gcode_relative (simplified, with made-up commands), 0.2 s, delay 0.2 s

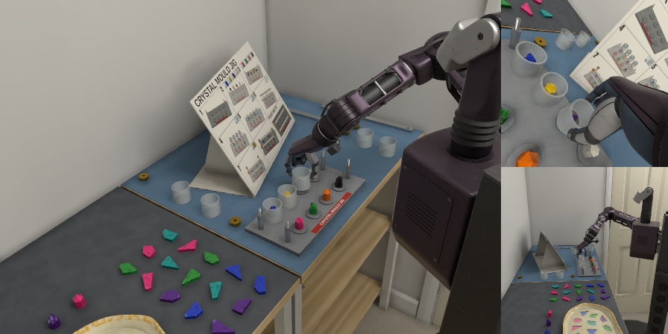R 463 65 64, 1 0 -100, 69 72 1, 28, tips 13 12 104, 13 66 106, 5 38 52, -9 35 47, -18 35 43. Base. Camera -375 555 759, 76 -32 -57, -42 -90 -6

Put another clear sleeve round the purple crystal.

G91 G1 X0.0 Y0.0 Z-4.8 A0.1 B0.1 C0.0 S12.6
